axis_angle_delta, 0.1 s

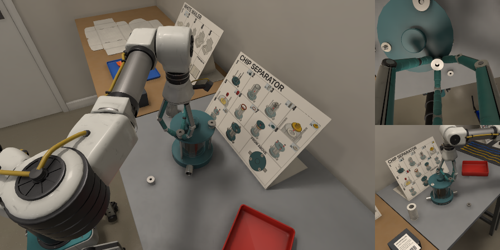R 596 -205 171, 0 0 -100, -71 -70 0, 23, tips 0 -18 199, 15 9 199, -15 9 199. Base. Camera 421 -658 705, 28 64 -72, 91 -41 -1

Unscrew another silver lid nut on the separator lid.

position: 0.0 0.1 0.1; rotation: 0.02 0.02 -1.00 3.1; gripper: 2.4; thumb: 0.0 -0.1 0.0; index: 0.0 0.0 0.0; middle: 0.0 0.0 0.0
base: 0.0 0.0 0.0
